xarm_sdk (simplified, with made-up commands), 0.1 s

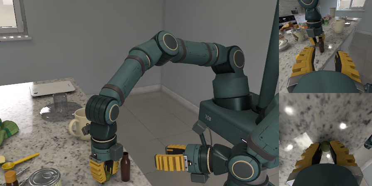R 679 49 22, 0 0 -100, -89 -46 0, 18. L 543 143 97, 61 -76 -24, -80 -57 -19, 50. Camera 851 638 500, -40 -84 -36, -91 42 1
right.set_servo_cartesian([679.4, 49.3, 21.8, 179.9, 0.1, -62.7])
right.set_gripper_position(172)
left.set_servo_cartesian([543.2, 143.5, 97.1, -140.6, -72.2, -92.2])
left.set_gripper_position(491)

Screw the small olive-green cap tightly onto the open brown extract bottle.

right.set_servo_cartesian([679.4, 49.2, 19.7, 179.7, 0.1, -62.6])
right.set_gripper_position(51)
left.set_servo_cartesian([544.1, 143.1, 93.1, -141.9, -74.3, -89.0])
left.set_gripper_position(478)
